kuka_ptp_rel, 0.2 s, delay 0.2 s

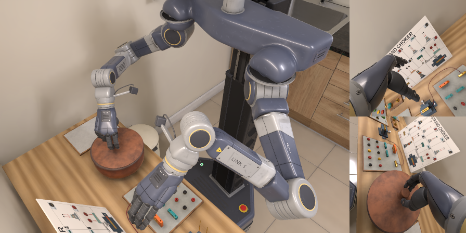R joints 58 56 -84 107 68 -69 -15, 443 -114 921, 0 0 -100, 53 85 0, 29, tips 15 22 124, 24 69 125, 5 65 125, -10 43 56, -22 42 51. L joints 55 70 -57 110 54 -98 35, 493 251 1075, 0 0 -100, -100 0 0, 96, tips 15 12 123, 21 -106 124, 4 -106 125, -13 -107 122, -28 -104 102. Torso joints 593. Base. Camera 635 554 1713, -40 -58 -71, -81 58 -1

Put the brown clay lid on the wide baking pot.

R: PTP_REL {A1 4.54, A2 1.88, A3 1.99, A4 4.88, A5 3.83, A6 -3.34, A7 0.36}
R: GRIP(45.6)
R: SET_thumb({thumb_x 0.0, thumb_y 1.1, thumb_z 0.0})
R: SET_ring({ring_x 0.1, ring_y -0.5, ring_z 4.0})
R: SET_little({little_x -0.4, little_y 0.2, little_z 1.2})
L: PTP_REL {A1 -0.02, A2 0.05, A3 0.04, A4 0.05, A5 0.03, A6 -0.06, A7 0.05}
